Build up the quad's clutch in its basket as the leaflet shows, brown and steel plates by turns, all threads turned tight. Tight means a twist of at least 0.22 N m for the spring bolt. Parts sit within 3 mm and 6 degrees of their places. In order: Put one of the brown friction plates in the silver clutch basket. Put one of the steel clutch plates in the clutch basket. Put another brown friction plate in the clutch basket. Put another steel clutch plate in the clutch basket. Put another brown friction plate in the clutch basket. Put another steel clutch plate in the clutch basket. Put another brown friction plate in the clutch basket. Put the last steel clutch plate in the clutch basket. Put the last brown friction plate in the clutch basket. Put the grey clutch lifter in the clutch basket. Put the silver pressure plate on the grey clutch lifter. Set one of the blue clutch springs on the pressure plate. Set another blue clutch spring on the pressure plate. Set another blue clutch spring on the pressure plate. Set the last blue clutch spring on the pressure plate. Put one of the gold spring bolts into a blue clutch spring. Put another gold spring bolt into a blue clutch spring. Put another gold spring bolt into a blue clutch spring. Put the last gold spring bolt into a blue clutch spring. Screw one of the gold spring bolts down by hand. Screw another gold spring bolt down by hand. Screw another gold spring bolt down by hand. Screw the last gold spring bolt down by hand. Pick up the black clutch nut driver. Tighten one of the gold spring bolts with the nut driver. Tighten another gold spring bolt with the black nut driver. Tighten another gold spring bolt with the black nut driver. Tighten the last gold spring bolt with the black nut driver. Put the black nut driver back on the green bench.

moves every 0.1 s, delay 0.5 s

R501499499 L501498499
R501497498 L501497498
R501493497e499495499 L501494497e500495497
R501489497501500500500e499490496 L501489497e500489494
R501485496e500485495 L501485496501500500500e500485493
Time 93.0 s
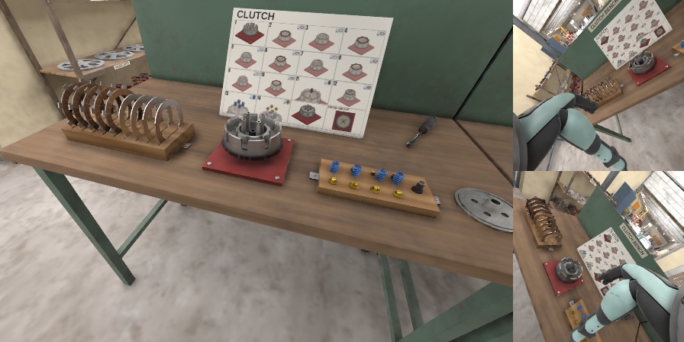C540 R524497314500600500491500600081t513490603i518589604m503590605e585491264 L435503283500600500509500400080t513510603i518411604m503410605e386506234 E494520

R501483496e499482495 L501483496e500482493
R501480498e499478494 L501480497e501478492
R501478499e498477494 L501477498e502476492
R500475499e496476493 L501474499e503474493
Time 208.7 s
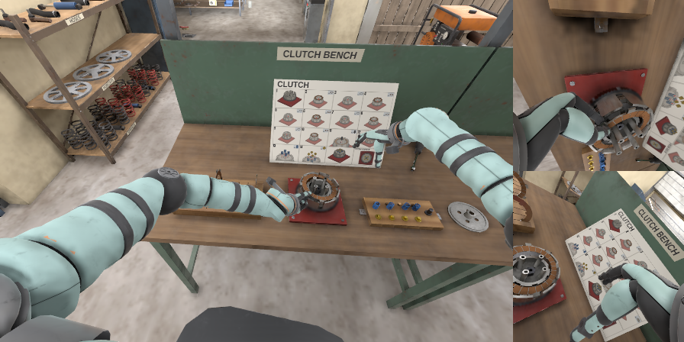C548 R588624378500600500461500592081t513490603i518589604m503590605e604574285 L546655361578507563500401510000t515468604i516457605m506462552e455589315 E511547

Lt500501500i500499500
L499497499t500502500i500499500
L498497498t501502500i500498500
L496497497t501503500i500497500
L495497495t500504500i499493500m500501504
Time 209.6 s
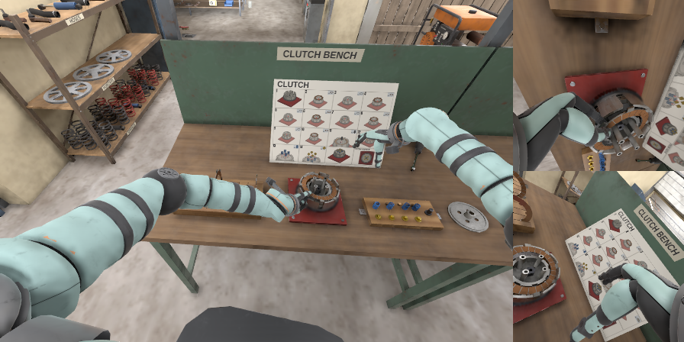C548 R588624378500600500461500592081t513490603i518589604m503590605e604574285 L545654360578507563500401510000t515470604i516454606m506462552e454589315 E511547

L485478489496496498500t500502500i499498500
L485477490491491496500t500503500i499496500
L486479493486486494500t500503500
L486481495482482493500
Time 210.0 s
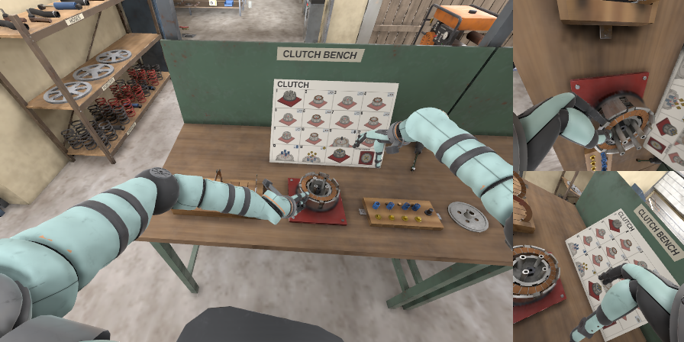C548 R588624378500600500461500592081t513490603i518589604m503590605e604574285 L542654358578507563500401510004t514473604i514448606m506464559e451589315 E511547

L486482496480480492500e487498500
L486482497480479492500
L486482497480479492500
L486482497479479491500
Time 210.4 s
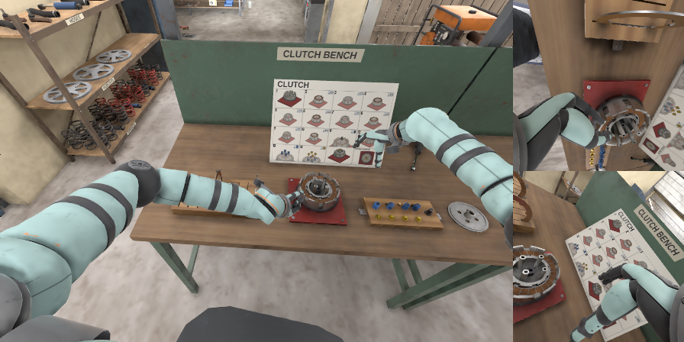C548 R588624378500600500461500592081t513490603i518589604m503590605e605574285 L536646354571511570495402521007t513475604i513446605m506464562e442586318 E511547

L486482498479479491500
L486483498480479492500
L485484499480479492500
L485486501479479492500
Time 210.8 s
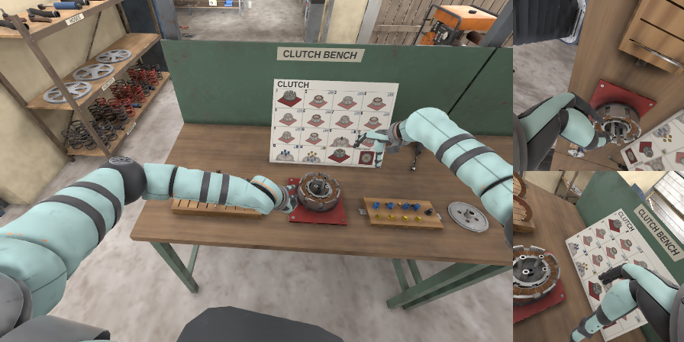C548 R588624378500600500461500592081t513490603i518589604m503590605e604574285 L529639353549527583474414544009t513476604i513445605m506464562e435584318 E511547

L485490504479479492500
L484495508480479492500
L483499511480479492500
L482501513479479492500
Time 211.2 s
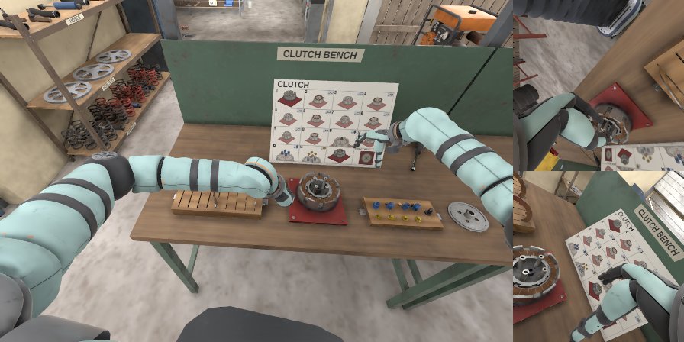C548 R588624378500600500461500592081t513490603i518589604m503590605e604574285 L522632352526549583447436555009t513476604i513445605m506464562e431581318 E511547

L482502513479480492500
L482503513480480492500
L482503513480479492500
L482504513481480492500
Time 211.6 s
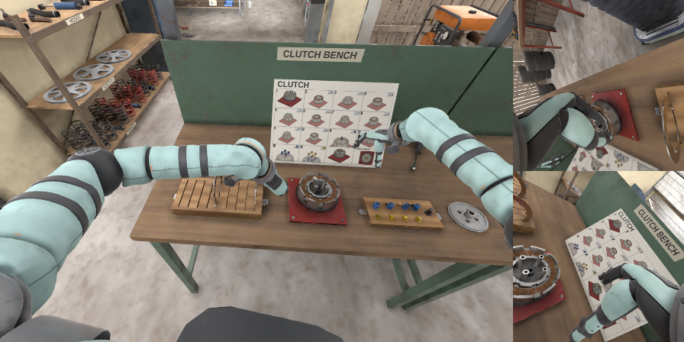C548 R588624378500600500461500592081t513490603i518589604m503590605e604574285 L515630355509572569423461550009t513476604i513445605m506464562e426578318 E511547

L484507512483482493500
L488511510488487495500
L492515507492492497500
L496511503
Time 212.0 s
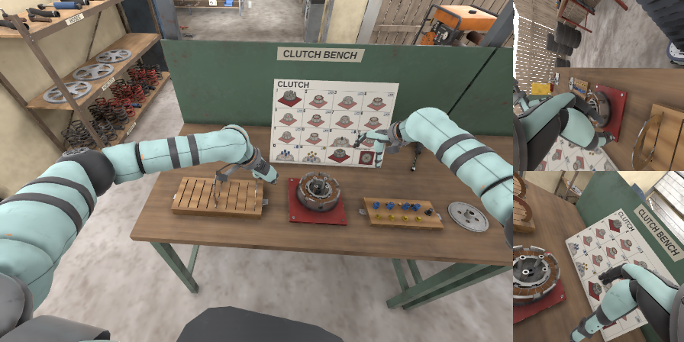C548 R588624378500600500461500592081t513490603i518589604m503590605e605574285 L507632360500590543406485531009t513476604i513445605m506464562e422578317 E511547

L499504501500499500500
L500501500
hold
L500499499500500500500
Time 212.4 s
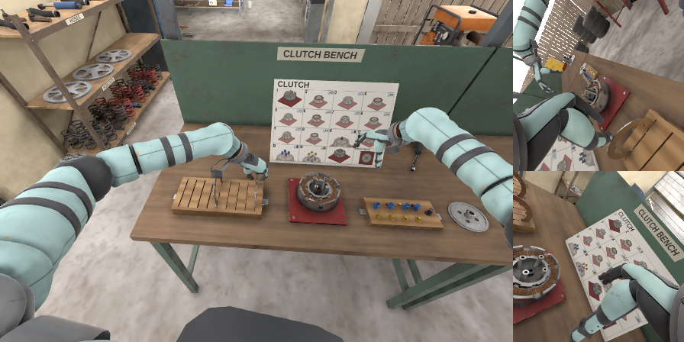C548 R589624378500600500461500592081t513490603i518589604m503590605e605574285 L501637365501598522400499510009t513476604i513445605m506464562e421580316 E511547

hold
hold
hold
hold
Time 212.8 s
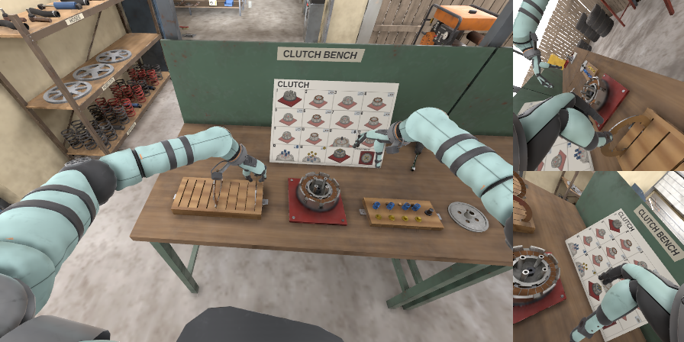C548 R588624378500600500461500592081t513490603i518589604m503590605e605574285 L500640366501598520400500507009t513476604i513445605m506464562e422582315 E511547

L500498498
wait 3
L500504501
L500508502
L501508502
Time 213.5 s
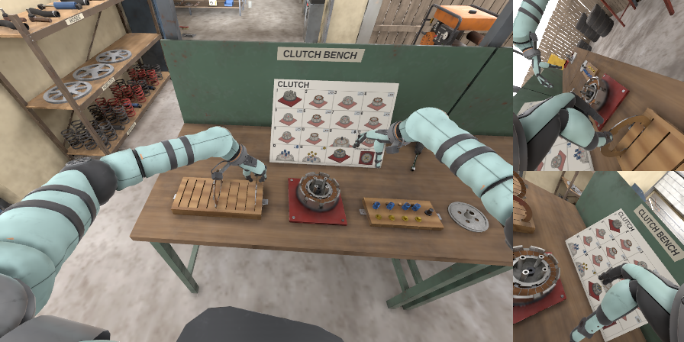C548 R588624378500600500461500592081t513490603i518589604m503590605e605574285 L501640366501598520400500507009t513476604i513445605m506464562e422582315 E511547

L500508502
L499507501
L500506500
hold
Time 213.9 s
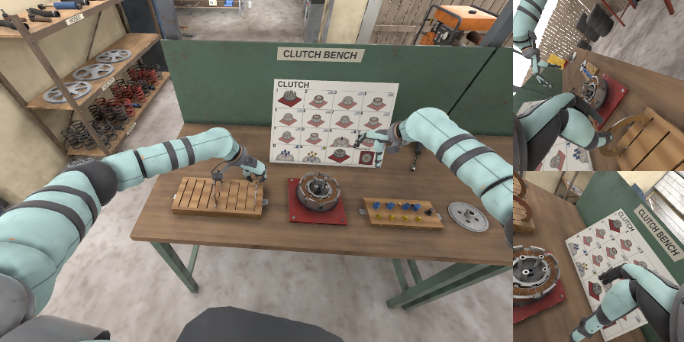C548 R589624378500600500461500592081t513490603i518589604m503590605e605574285 L501642366501598520400500507009t513476604i513445605m506464562e423583315 E511547

Lt500497500i500502500
Lt500495500i501504500
Lt500495500
Lt500495500i501504500
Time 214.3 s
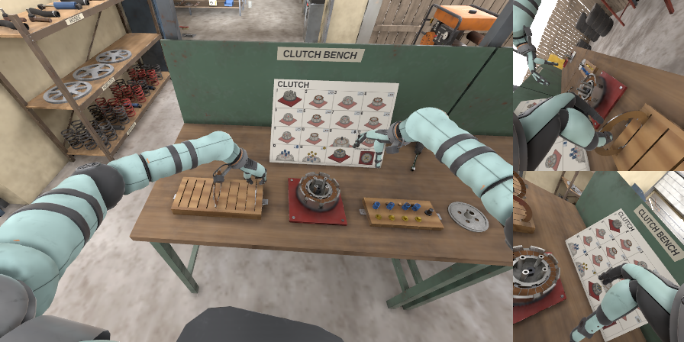C548 R588624378500600500461500592081t513490603i518589604m503590605e605574285 L501646368501598519400500507009t513476604i513445605m506464562e425585315 E511547

Lt500496500i500504500
Lt500496500i500504500
Lt500496500i500504500
Lt499496500i500504500
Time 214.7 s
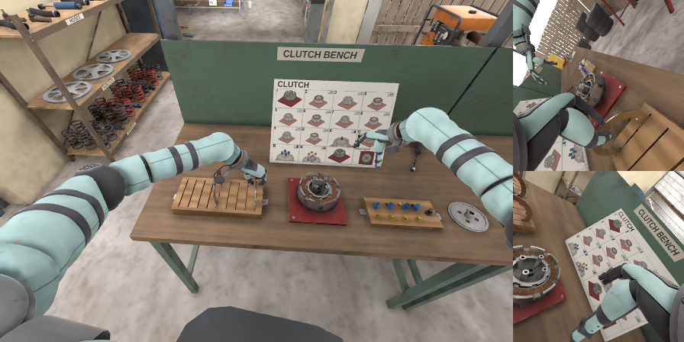C548 R588624378500600500461500592081t513490603i518589604m503590605e605574285 L501646368501598520400500507005t513473604i513447605m506464562e425586315 E511547

Lt499495500i500504500
Lt500496500i501505500
Lt501497499i501503499
Lt501494497i501507497m500500499
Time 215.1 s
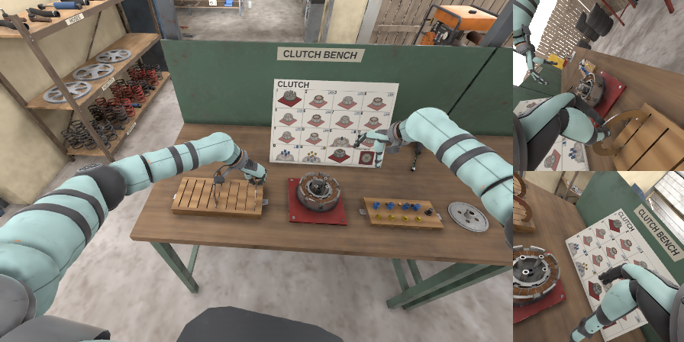C548 R588624378500600500461500592081t513490603i518589604m503590605e605574285 L501646368501598520400500507000t513468605i513452605m506464562e425586315 E511547

Lt502490496i502511495m500500497
Lt501488495i501508496
L500498499i501506496m500500497
L500491501497500500500m500500497
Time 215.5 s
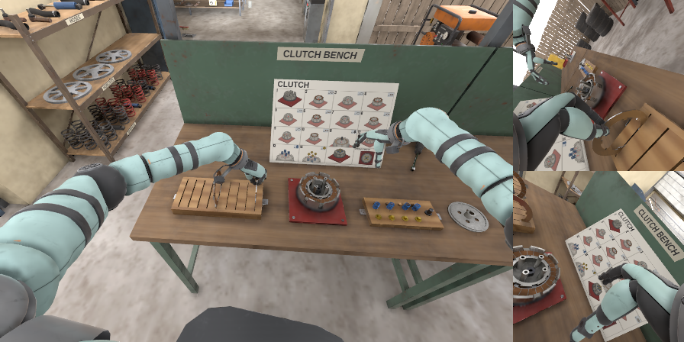C548 R588624378500600500461500592081t513490603i518589604m503590605e605574285 L501646368501598520400500507000t512465605i514454606m506464562e425586315 E511547

L500483503492500500500
L500477505490500501500
L500471506490500501500t502491497i502510497m500500497
L500464504492500501500
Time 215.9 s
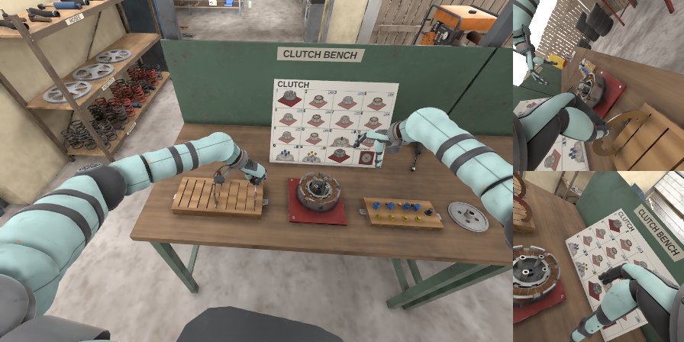C548 R588624378500600500461500592081t513490603i518589604m503590605e605574285 L501646368501598520400500507000t513467605i514458605m506464559e425586315 E511547

L500458502494500501500
L500453500
L500452499499501500500i501510496m500499499
L502460498500504502500
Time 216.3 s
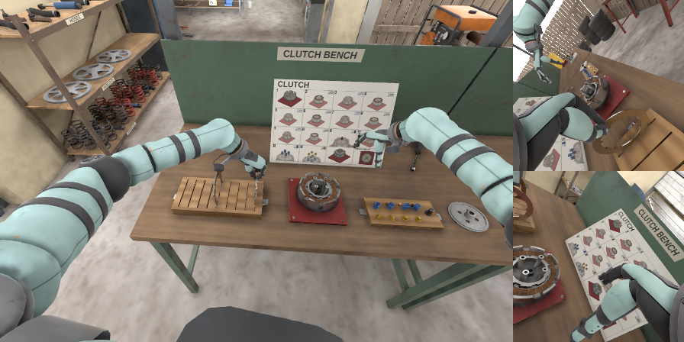C548 R588624378500600500461500592081t513490603i518589604m503590605e605574285 L501639370501600508400500507000t513464604i514455605m506463557e428582317 E511547

L505471498501507505500
L508484497501510507500
L510494497502513509500
L512499496503515511500
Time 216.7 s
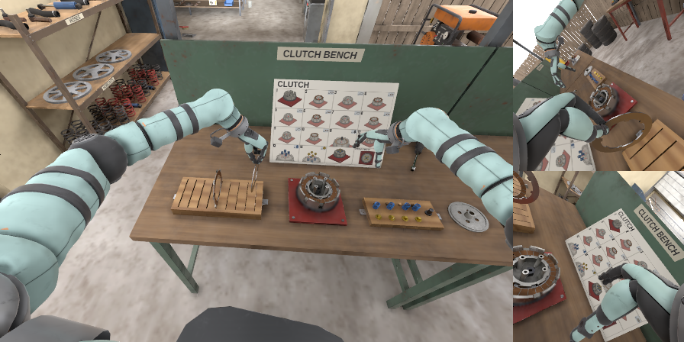C548 R588624378500600500461500592081t513490603i518589604m503590605e605574284 L501620371500600501400500507000t513464604i515455606m506463554e429573321 E511547

L513500495503517511500
L513500494505519512500
L515501494507521513500
L516503493509523514500
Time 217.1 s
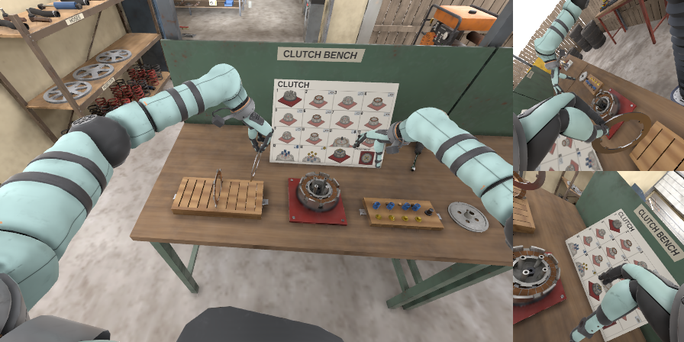C548 R589624378500600500461500592081t513490603i518589604m503590605e605574285 L504610370492600503402491520000t513465604i514455605m506462553e433565324 E511547

L516504492510524514500e535493496
L516505493512524513500e529495495
L516506493513524511500e523499495
L515507492513524510500
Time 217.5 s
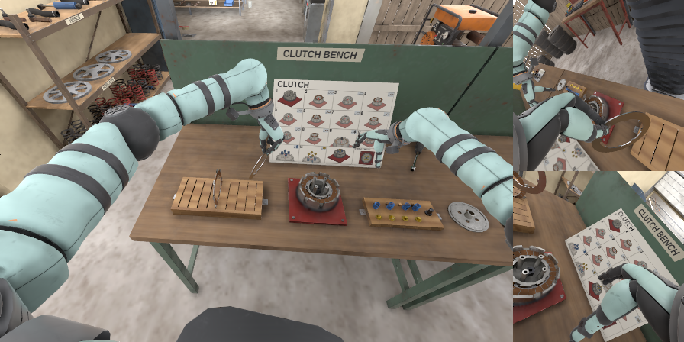C548 R588624378500600500461500592081t513490603i518589604m503590605e605574284 L509611369476596514415473544000t513465604i514456605m506462553e447561325 E511547

L514508492514524509500
L513509493515523507500
L513510493516524506500
L513511493517524504500
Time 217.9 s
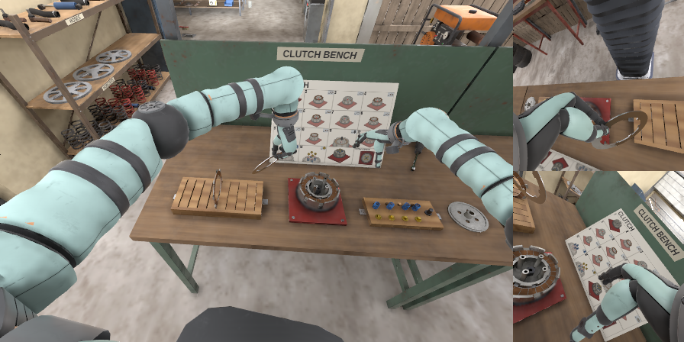C548 R588624378500600500461500592081t513490603i518589604m503590605e604574284 L516614368467586540443449564000t513465604i514456605m506462553e461559324 E511547

L512512493517524503500
L512513494517524502500
L512514494516524500500
L512514495516524498500
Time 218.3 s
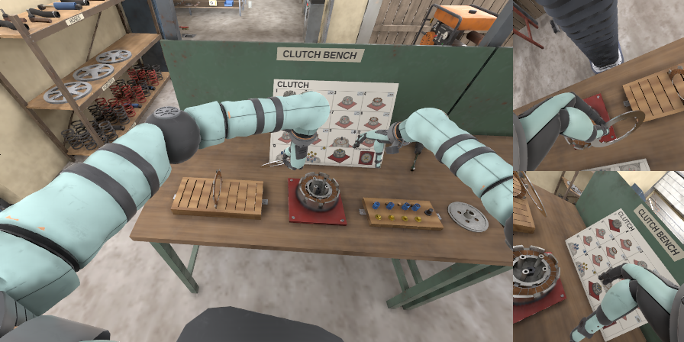C548 R588624378500600500461500592081t513490603i518589604m503590605e604575285 L523618366477570568476429566000t513465604i514456605m506462553e465560322 E511547

L511516496517524496500
L511517495516524495500
L510517496515523494500
L510516498514522493500
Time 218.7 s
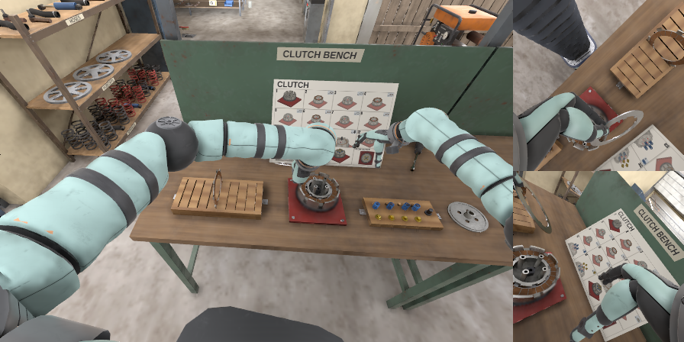C548 R588624378500600500461500592081t513490603i518589604m503590605e604574285 L531623364504549587501413549000t513465604i514456605m506462553e464565322 E511547

L509514498512520493500
L507513498510517493500
L506513499509515493500
L506513499507513493500
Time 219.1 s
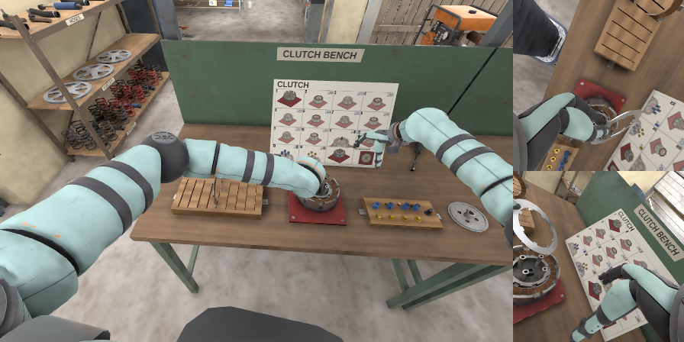C548 R588624378500600500461500592081t513490603i518589604m503590605e604574285 L538630363539526589510403524000t513465604i514456605m506462553e458572322 E511547

L504513499506511494500
L502515499504508496500
L500515500502504498500
L499510500
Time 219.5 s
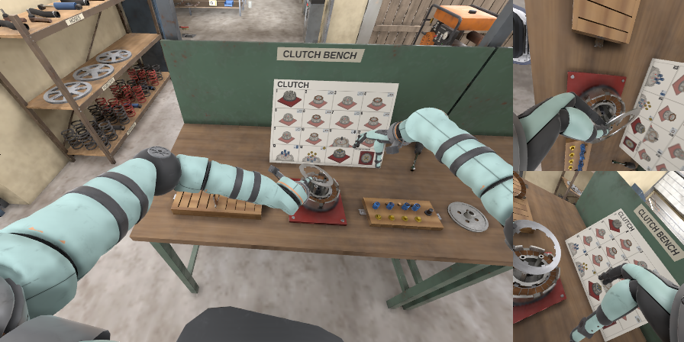C548 R588624378500600500461500592081t513490603i518589604m503590605e604574285 L543637362564506576504400505000t513465604i514456605m506462553e453579320 E511547

L499504500
L499501499
Li501508496m500500499
Lt503489496
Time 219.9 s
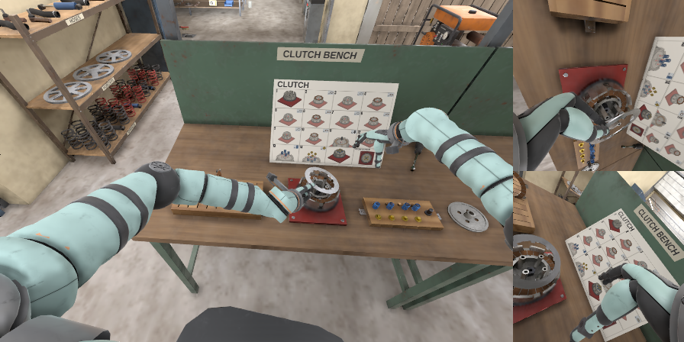C548 R588624378500600500461500592081t513490603i518589604m503590605e604575285 L546644361575496566497400497000t513465604i514456605m506462553e452586317 E511547

hold
hold
hold
hold
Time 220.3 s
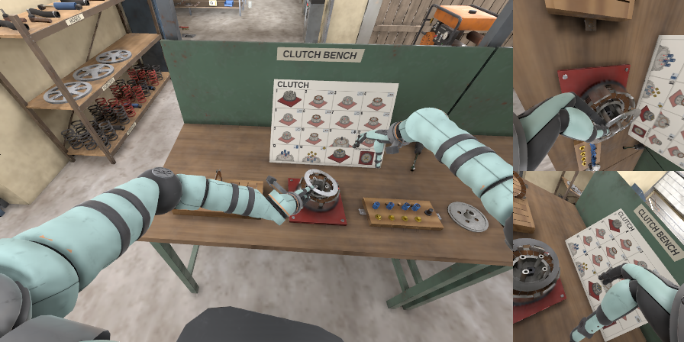C548 R588624378500600500461500592081t513490603i518589604m503590605e604574285 L546646361575495566496400497000t513465604i514456605m506462553e452589315 E511547

hold
L498498500
hold
hold
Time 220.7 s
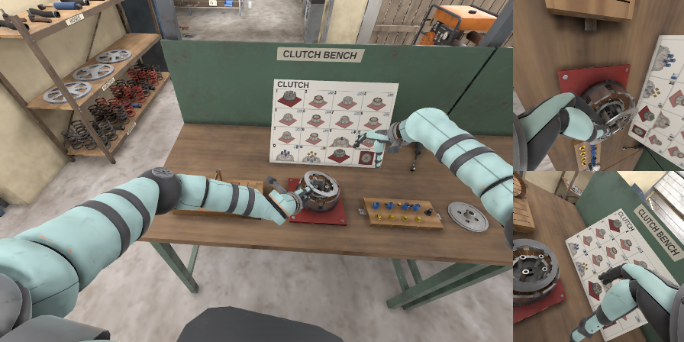C548 R588624378500600500461500592081t513490603i518589604m503590605e604574285 L546646361575495566496400497000t513465604i514455605m506462553e452589315 E511547

hold
hold
hold
hold
L499502498502500497500
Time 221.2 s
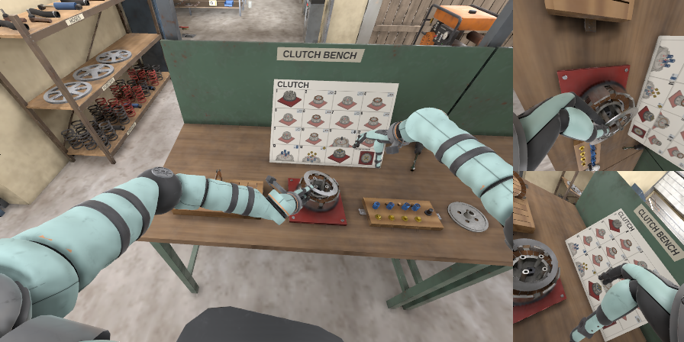C548 R588624378500600500461500592081t513490603i518589604m503590605e604574285 L546646361575495566496400497000t513465604i514455605m506462553e452589316 E511547

L499506498503500494500
L499506499504499493500
L499506499503499494500
L498506499502500495500
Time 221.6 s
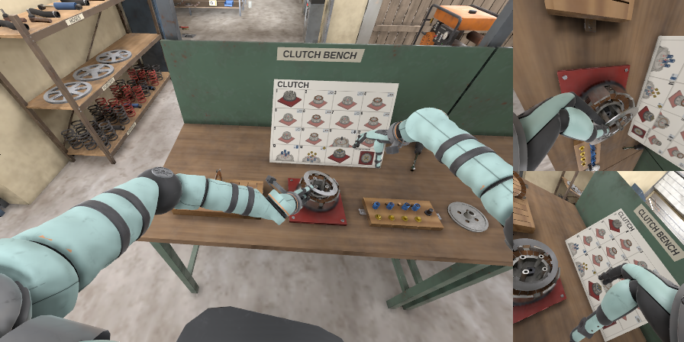C548 R588624378500600500461500592081t513490603i518589604m503590605e604574285 L546646361575495566496400497000t513465604i514455605m506462553e452589316 E511547

L498506499502500497500
L499506499
L499505499
L499506498500500499500
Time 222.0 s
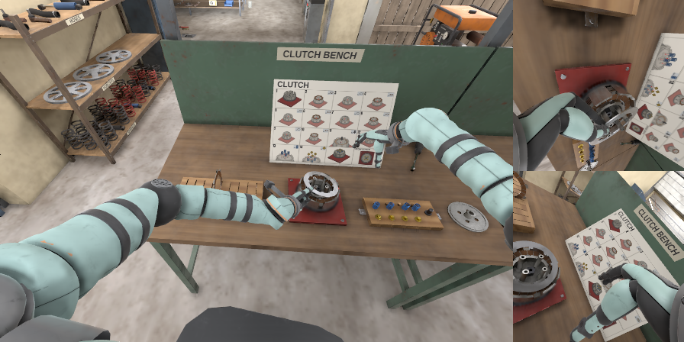C548 R588624378500600500461500592081t513490603i518589604m503590605e604575285 L546648361574488566490401493000t514465604i514455605m506462553e451595311 E511547

L499505499
L499503499
Lt501489496i501506498
hold
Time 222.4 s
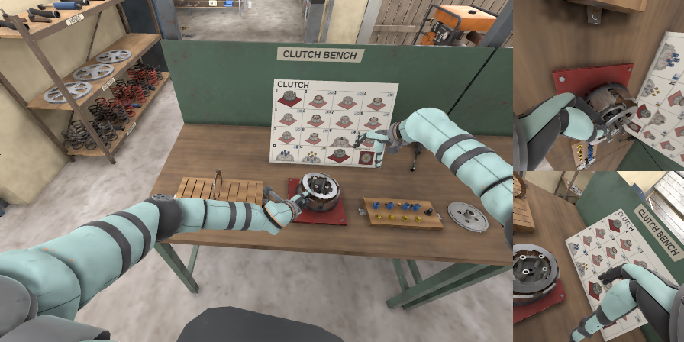C548 R588624378500600500461500592081t513490603i518589604m503590605e604574285 L546652361574483566485401491000t514465604i514455605m506462553e452601307 E511547

hold
L499499500t501491497i501505498
Lt500496499i500501499
L499498500t500501500i500499500
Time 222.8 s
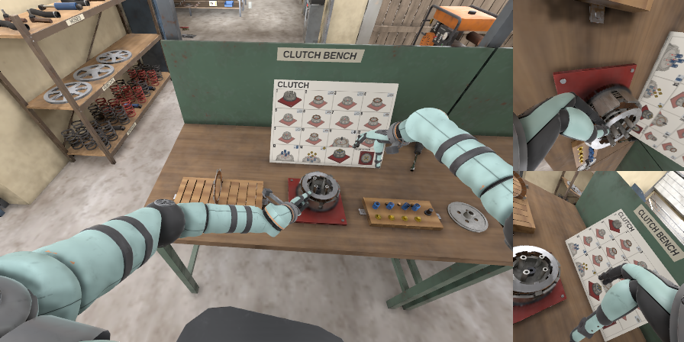C548 R589624379500600500461500592081t513490603i518589604m503590605e605575285 L546654362574483565485402491000t514466605i514457604m506462553e453602306 E511547

Li500498500
L498498499t501501499i500497500
L497497498t500501499i499496500
L495497496t500505500i499492501m500500501
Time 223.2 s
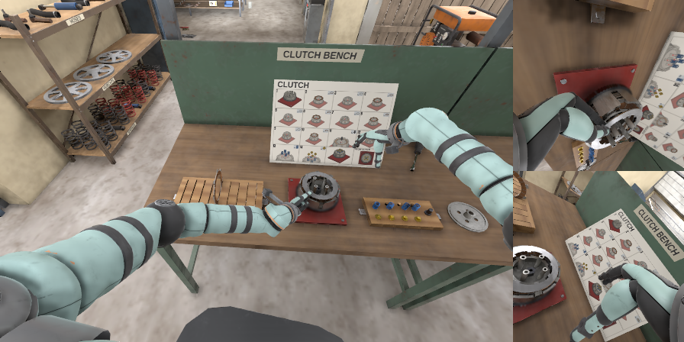C548 R588624379500600500461500592081t513490603i518589604m503590605e604575285 L546654361574483566485402491000t513466605i514457605m506462553e453602306 E511547

L493498494t500505500i499490501m500501504
L491497492i499489501
L489495490500499500500t500501500i499490501m499501506
L486487490498498499500i499494501m499500504
